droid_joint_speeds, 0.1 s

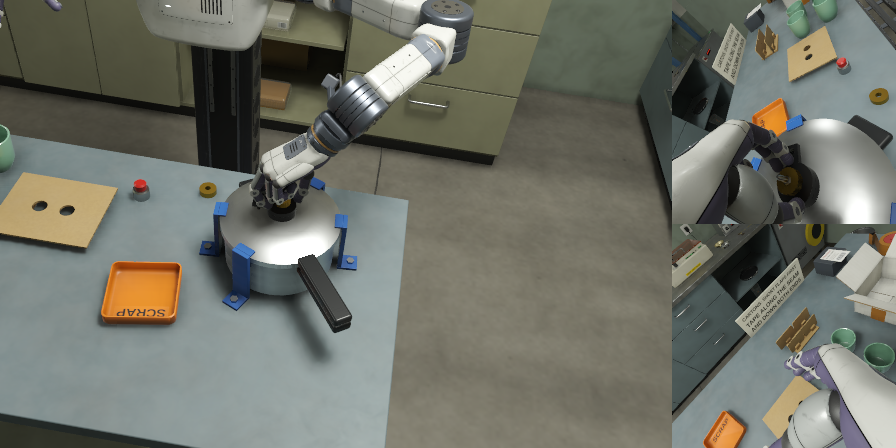R joints 108 57 -67 132 -105 99 -25, 483 -176 1155, 57 59 -58, 49 -80 -33, 96, tips 15 -12 123, 21 106 124, 4 106 125, -13 107 122, -28 104 102. L joints 99 59 -95 85 121 -67 -48, 578 279 954, 0 0 -100, -35 94 0, 36, tips 15 -21 124, 24 -73 125, 6 -73 125, -10 -40 66, -21 -39 60. Torso joints 601. Camera 1412 413 1777, -69 -3 -72, -14 99 9

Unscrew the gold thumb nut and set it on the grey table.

[0.00, -0.01, 0.00, 0.00, 0.00, 0.01, 0.01, 0.00, 0.000, 0.000, 0.000, 0.000, 0.000, 0.000, 0.000, 0.000, 0.000, 0.000, 0.000, 0.000, 0.000, 0.000, 0.000, -0.20, -0.68, 0.28, -1.03, 0.28, -1.45, -1.97, 0.62, 0.000, 0.000, 0.000, 0.000, 0.000, 0.000, 0.000, 0.000, 0.000, 0.000, 0.000, 0.000, 0.000, 0.000, 0.000, 0.000]
